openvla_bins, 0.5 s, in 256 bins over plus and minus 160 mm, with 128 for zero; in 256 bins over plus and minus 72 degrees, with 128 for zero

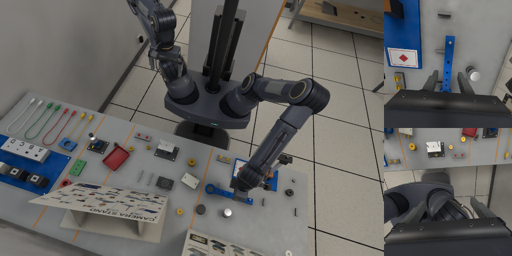R -110 -246 910, -7 53 84, -96 -25 8, 110. L 192 281 929, -7 53 84, -28 80 -53, 48. Base. Camera 1002, 7 -53 -85

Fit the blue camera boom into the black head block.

128 128 128 128 128 128 255 127 141 148 128 128 128 110 128 128 128
